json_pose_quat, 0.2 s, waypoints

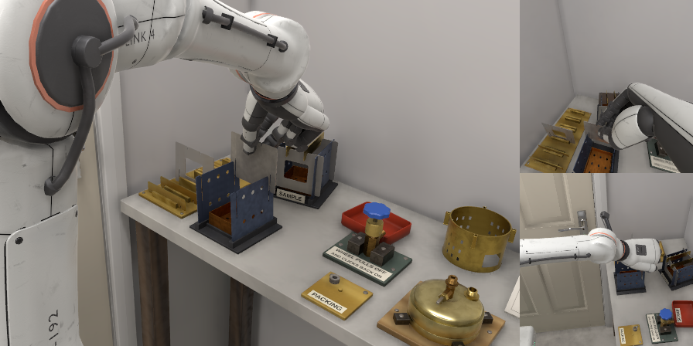R 621 300 145, 5 50 -87, 100 -3 3, 0, tips 21 55 176, 34 72 178, 8 73 177, -14 60 79, -31 59 72. Base. Camera -27 -287 523, 67 59 -45, 68 -73 5
{"arm": {"position": [0.621, 0.300, 0.145], "rotation": [0.167, -0.692, -0.675, -0.196], "gripper": 0.000, "thumb": [0.021, 0.055, 0.176], "index": [0.034, 0.072, 0.178], "middle": [0.008, 0.073, 0.177], "ring": [-0.014, 0.060, 0.079], "little": [-0.031, 0.059, 0.072]}, "base": [0.000, 0.000, 0.000]}

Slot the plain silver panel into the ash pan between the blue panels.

{"arm": {"position": [0.620, 0.300, 0.139], "thumb": [0.024, 0.080, 0.167], "index": [0.030, 0.060, 0.173], "middle": [0.007, 0.063, 0.171], "ring": [-0.014, 0.061, 0.079]}}
